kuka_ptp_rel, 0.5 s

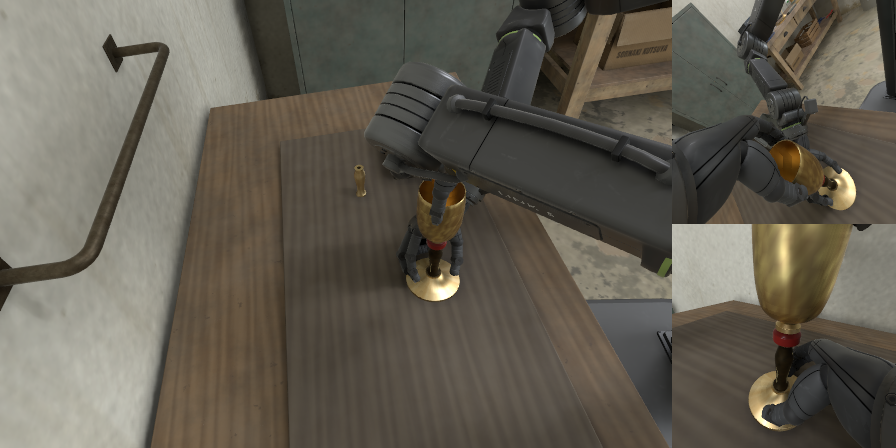R joints 69 27 -99 91 -152 27 -82, 551 48 774, -4 58 -81, 98 18 8, 47, tips 13 10 105, 20 70 105, 5 69 105, -8 34 56, -18 33 50. L joints 94 25 -98 69 131 -72 -73, 549 50 932, 0 0 -100, 34 94 0, 54, tips 13 -6 105, 20 -73 105, 5 -72 105, -8 -34 55, -18 -33 50. Torso joints 651. Camera 625 433 1316, 11 -66 -74, -99 -5 -10

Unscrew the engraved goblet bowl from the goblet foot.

R: PTP_REL {A1 -1.21, A2 -0.82, A3 -0.03, A4 -2.22, A5 -0.59, A6 -1.35, A7 -0.25}
R: GRIP(47.5)
R: SET_thumb({thumb_x -2.3, thumb_y -0.5, thumb_z 0.0})
R: SET_middle({middle_x 0.3, middle_y -1.3, middle_z 0.0})
L: PTP_REL {A1 -0.20, A2 -0.45, A3 0.04, A4 -1.05, A5 0.16, A6 -0.42, A7 -0.46}
L: GRIP(34.2)
L: SET_thumb({thumb_x 0.7, thumb_y -13.0, thumb_z -0.6})
L: SET_index({index_x 0.0, index_y 5.1, index_z 0.0})
L: SET_middle({middle_x -0.1, middle_y 5.0, middle_z -1.4})
L: SET_ring({ring_x 0.0, ring_y 0.0, ring_z -3.1})
L: SET_little({little_x 0.7, little_y 0.0, little_z -3.3})
